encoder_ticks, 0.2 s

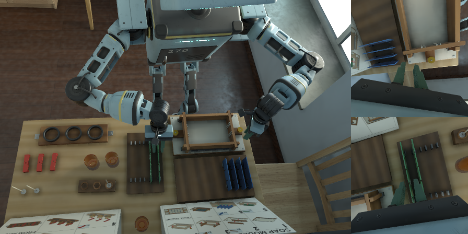R joints 93 45 -77 118 -127 89 76, 506 -195 891, 38 -4 -92, -11 -99 0, 23. L joints 105 46 -79 108 -99 85 -60, 511 194 941, 14 -13 -98, -85 49 -18, 22. Torso joints 425. Base. Camera 861 -299 1914, -43 18 -88, 18 98 11
3101,2559,1169,3391,603,3064,2915,23,3237,2576,1147,3274,924,3015,1371,22,425,0,0,2048

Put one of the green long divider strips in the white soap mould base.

3103,2562,1152,3385,582,3044,2918,23,3233,2549,1151,3239,883,2991,1458,22,425,0,0,2048
